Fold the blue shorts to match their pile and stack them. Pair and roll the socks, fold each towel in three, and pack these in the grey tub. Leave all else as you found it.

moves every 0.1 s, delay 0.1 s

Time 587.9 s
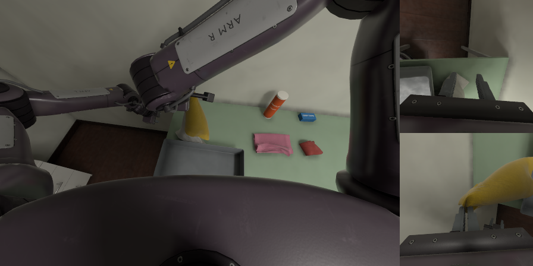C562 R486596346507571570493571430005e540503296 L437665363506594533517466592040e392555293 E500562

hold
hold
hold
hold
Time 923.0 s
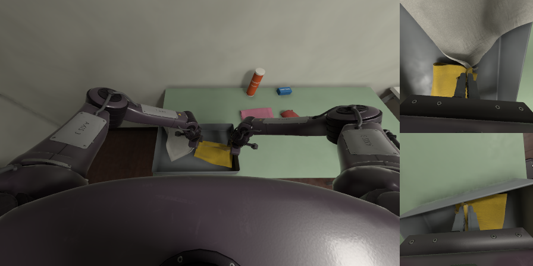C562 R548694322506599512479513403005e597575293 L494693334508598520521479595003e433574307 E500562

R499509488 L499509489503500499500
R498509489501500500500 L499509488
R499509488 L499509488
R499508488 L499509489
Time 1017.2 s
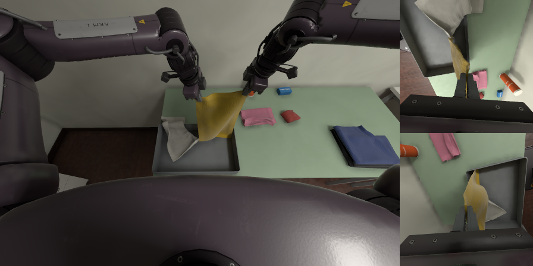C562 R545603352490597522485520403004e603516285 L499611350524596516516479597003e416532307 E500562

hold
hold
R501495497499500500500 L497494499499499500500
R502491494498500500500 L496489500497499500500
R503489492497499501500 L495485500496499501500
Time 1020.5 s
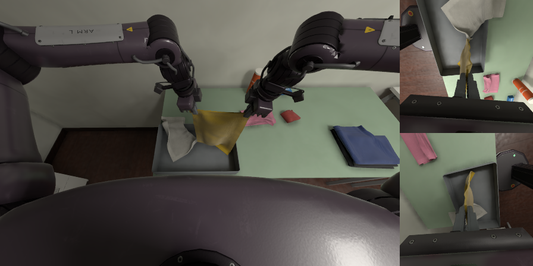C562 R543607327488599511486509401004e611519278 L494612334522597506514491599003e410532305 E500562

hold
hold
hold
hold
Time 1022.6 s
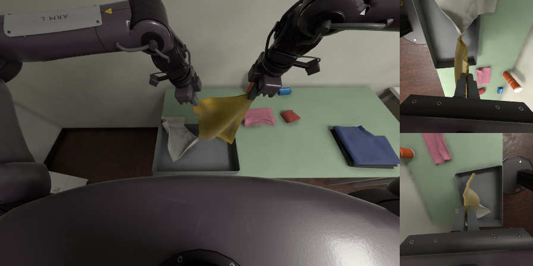C562 R542585334495598519492518402004e604507276 L495600337529594515508482598003e406529301 E500562

R498485514503497497500 L501490507504496497500
R498489516503496497500 L501492508504496497500
R498491517504496498500 L501493509504496497500
R498493519504496498500 L501494510504496498500
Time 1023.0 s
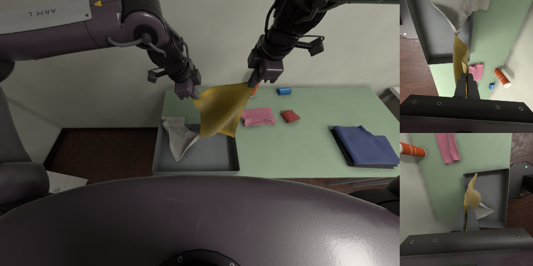C562 R541579341498597523498523403004e600504278 L496596341532592522502477597003e404529300 E500562

R498493521504495498500 L501494512504496498500
R498494524505495499500e489496507 L502494513504495498500
R498494526505495500500 L502495515505495499500
R498494527505494500500 L502496516505495499500
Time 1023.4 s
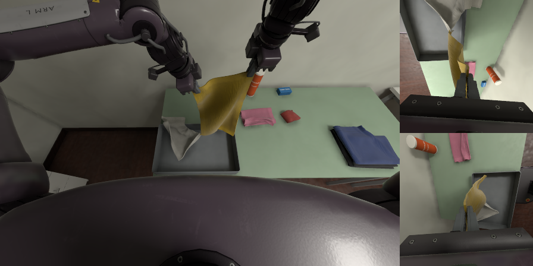C562 R541577351498596529506529404004e596503281 L497593347533590529494471596003e405528301 E500562

R499495529505494500500 L501496516505494499500
R499496532505494500500 L501496518505493500500
R498496533505494500500 L502496519505493500500e510496504
R498497534506493501500 L501497520505493500500
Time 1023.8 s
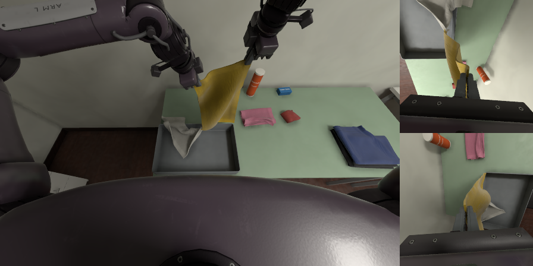C562 R540575366495594535515535408004e592504285 L498592355530587538485465592003e408528302 E500562

R499497534506493501500e489504512 L501498520506494500500
R499498527504494501500e489503511 L501499516505495500500
R499498518503496501500e491504509 L500499510503496500500
R499498508e495503506 L499499504
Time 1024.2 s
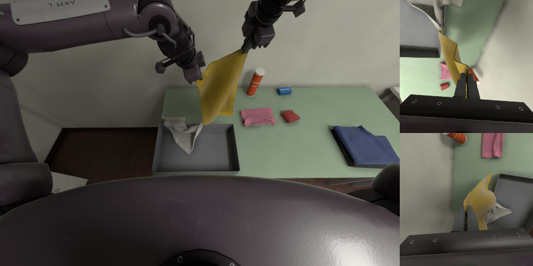C562 R540575379490591540523541412004e589505288 L498592364527584547478458588003e411527303 E500562

hold
R499499498
hold
L500499499
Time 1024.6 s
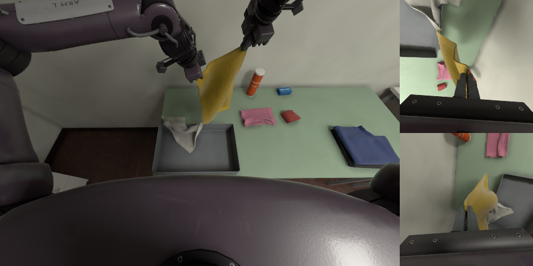C562 R540574381489591541523542412004e589505289 L498592364526584547477458588003e412527304 E500562

hold
hold
hold
hold
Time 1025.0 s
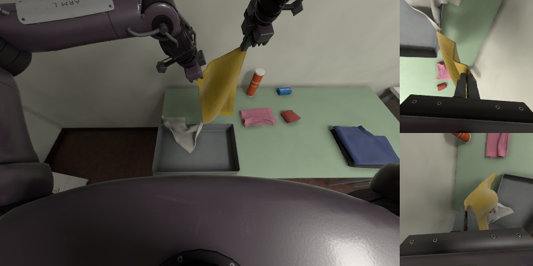C562 R540575381489591541523542412004e589505289 L499592365526584547477458588003e412527303 E500562

hold
hold
hold
hold
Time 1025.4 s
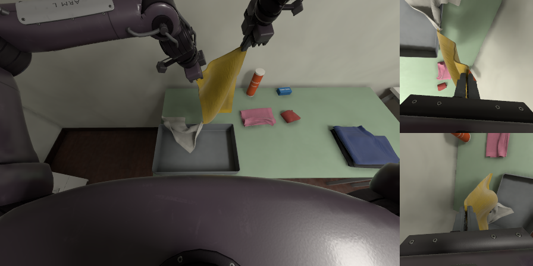C562 R540575381489591541523542412004e589505289 L499592365526584547477458588003e412527304 E500562

hold
hold
hold
hold
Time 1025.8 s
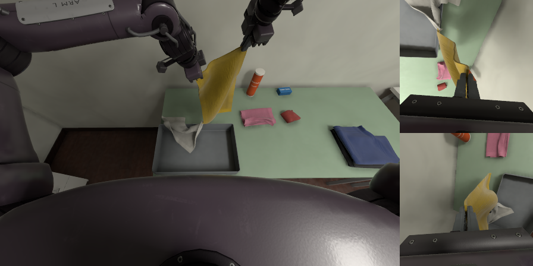C562 R540575381489591541523542412004e589505289 L499592365526584547477458588003e412527303 E500562

hold
hold
hold
hold
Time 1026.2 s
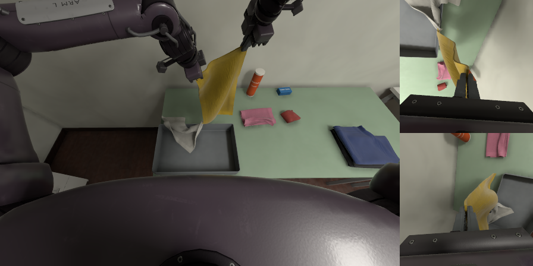C562 R540575381489591541523542412004e589505289 L499592365526584547477458588003e412527303 E500562

hold
hold
hold
hold
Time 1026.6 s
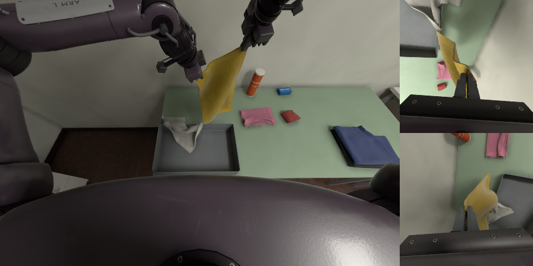C562 R540575381489591541523542412004e589505289 L499592365526584547477458588003e412527303 E500562

hold
hold
hold
hold
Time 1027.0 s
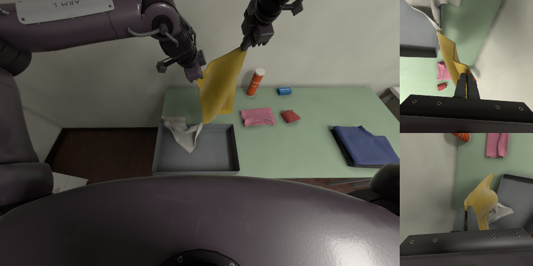C562 R540575381489591541523542412004e589505289 L499592365526584547477458588003e412527303 E500562

hold
hold
hold
hold
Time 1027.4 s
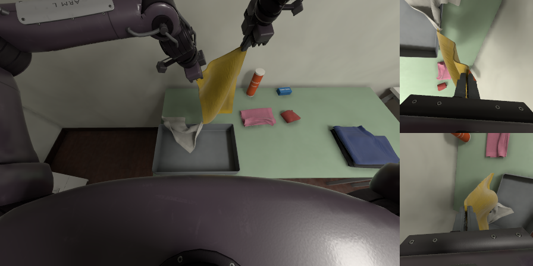C562 R540575381489591541523542412004e589505289 L499592365526584547477458588003e412527303 E500562

hold
hold
R500505498 L499503498500499500500
R501513497499500501500 L499508498499499501500
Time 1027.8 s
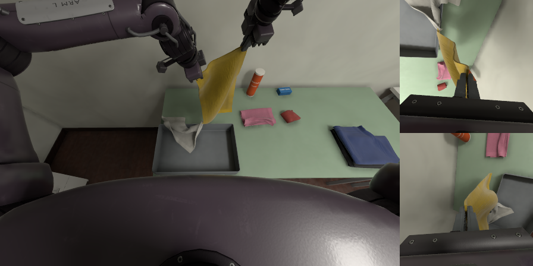C562 R540575381489591541523542412004e589506289 L499592365526584547477458588003e412527304 E500562

R502520496498500501500 L500512497498499502500
R502523495498500501500 L500515496497500502500
R502524494498500501500 L500516495497500502500
R502523492498500502500 L499514494498500501500
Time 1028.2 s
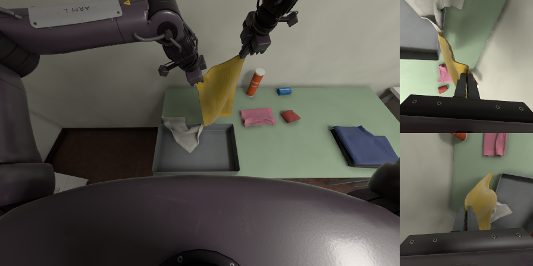C562 R540584380488592538522540411004e591510291 L498598364524586544478461589003e414530305 E500562

R502521490498500502500 L499512493498500501500
R501519489497501501500e501506503 L499512492497500502500
R501516489497501501500 L499511492497500502500
R501513488497501501500 L498510492497501502500
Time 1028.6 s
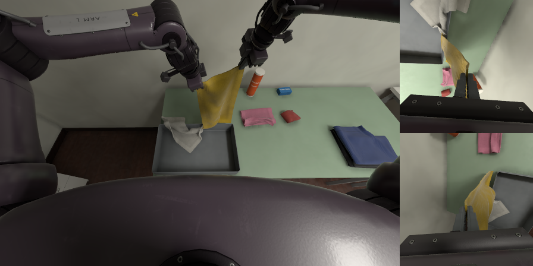C562 R541594376486593535521537409004e594513291 L499604361522589541479464591003e415531306 E500562

R502511487497501501500 L498508492497501502500
R502509486496502501500 L498507491497501502500
R502507483496503501500 L499506489496502501500
R501506480496503501500 L499504487495504501500
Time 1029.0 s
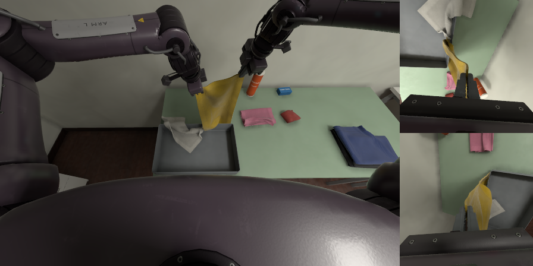C562 R542599371486594530518532407004e596515290 L498607358520591536481467593003e416532307 E500562

R502505477495504501500 L498503486495505501500
R502504475495505502500 L497503484495505501500
R501503473495505502500 L497503483495505501500e499498499
R502503472495505501500e506500494 L497503483495506501500
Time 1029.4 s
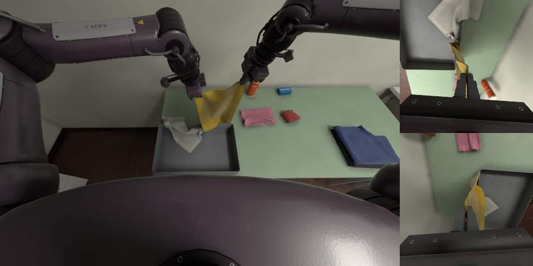C562 R543601361485596525511526404004e601516287 L497609352520594528489474596003e415532306 E500562

R502504473495505501500e505500495 L497503484495506501500
R501504474495505501500 L497504485495505501500
R500506476496505500500 L498505486496504501500
R500507479497504500500 L498506486497504501500
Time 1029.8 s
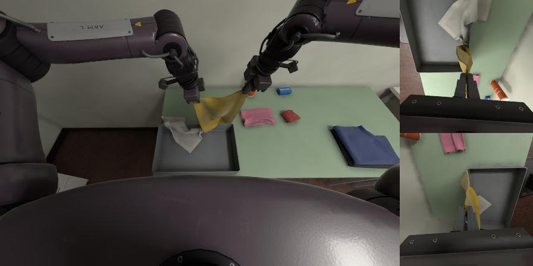C562 R544603350485597519503519402004e605517284 L496611346521596519497481598003e414532306 E500562

R500509481498503500500 L497507487498504501500
R499510482498503499500 L497509489498503501500
R499512483498503499500 L498511490498502501500
R499514485499503500500 L498513490499502501500
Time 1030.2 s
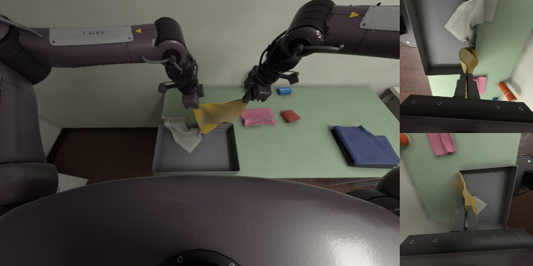C562 R544607342487598516498516401004e607519283 L496615341520597515502484599003e413534306 E500562

R499517486499502500500 L498514491499502501500
R499519487499502499500e498504505 L498515491499502501500
R499520487499502499500 L497517491499502501500
R498520488 L497518492500502501500
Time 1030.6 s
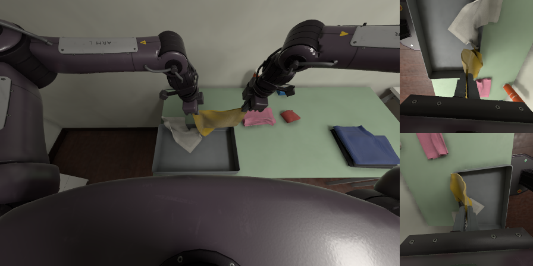C562 R544616337488598515494515401004e608522283 L495622338519597513505486599003e413538307 E500562

R498516491499501500500e502514505 L498514494
R499510494e502514504 L499509496500501500500
R500505496 L499504497
hold
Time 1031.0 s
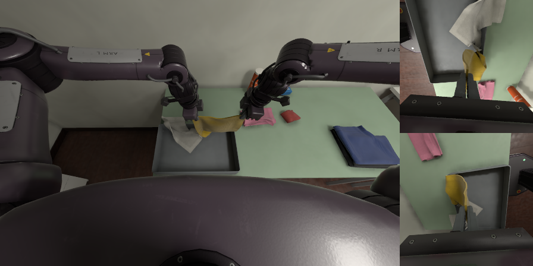C562 R544622334488598514493513401004e609526284 L495627336518598513507486599003e414540307 E500562

L499499498
hold
R499499499
hold
hold
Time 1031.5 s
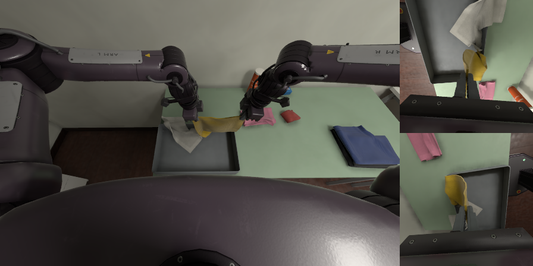C562 R544622334488598514493514401004e609526284 L495627336518598513507486599003e414540307 E500562

R499506497 L499505497
R498513495500501499500 L498512495499500501500
R498519493 L497518494
R498522491e499514507 L498521493500501501500e505508501
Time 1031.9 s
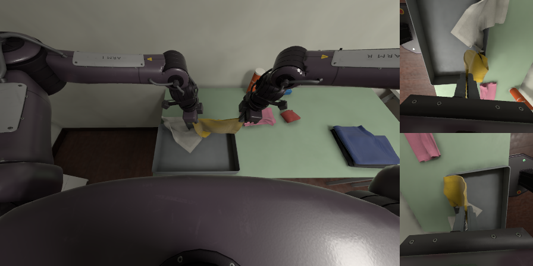C562 R544627332489598514493513401004e608528286 L494632335517598512507487599003e414542308 E500562

R498523489e501519505 L498521490
R498522488500501499500e501518505 L497520489
R498520486e497513506 L497519488500500501500
R497518486 L497517488500501501500
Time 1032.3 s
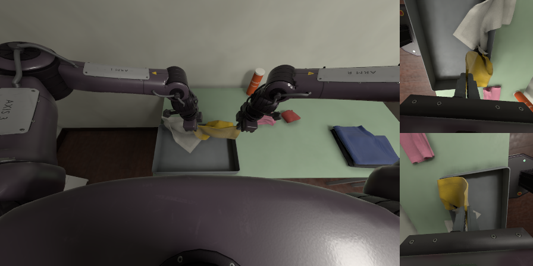C562 R543638328490599514492513401004e609535287 L493642331516598512508487599003e415546308 E500562

R497516486501501500500e499513503 L497516487
R497515485e503517500 L497514486
R497513484501500499500e500514502 L497512485501500501500
R498511484501500499500 L497510485
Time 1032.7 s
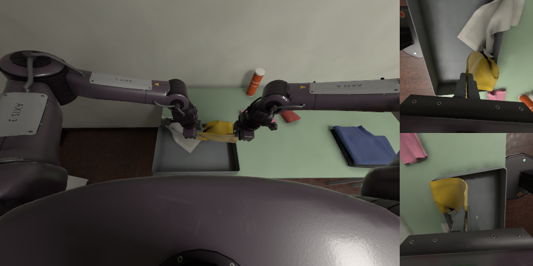C562 R542645322491598515491514401004e610541287 L493648325515598512509486599003e415550308 E500562

R498509482 L497509484501501500500
R497509481501501500500 L497509482501501500500
R496509480 L497509480
R496508478502501500500 L497508479502501500500
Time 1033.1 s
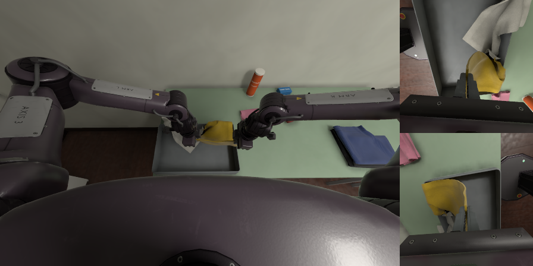C562 R541649314491598517490516402004e610544287 L492653318515598513509485598003e414553308 E500562

R497507476 L496507478
R497506476502500500500 L496506477502500500500e498503500
R496504475503500499500e503514496 L497504476502500500500e500503501
R496503475 L497503476502501500500e499504500
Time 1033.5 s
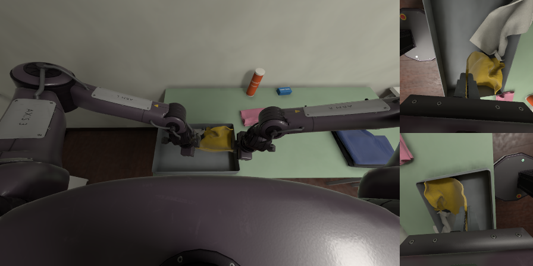C562 R540652304492598520490519402004e612549286 L490655308515597517510482598003e413555307 E500562

R497502480502501500500 L497502480502501499500e498504498
R498501485 L497501486
R498500492 L498500492501500500500
hold
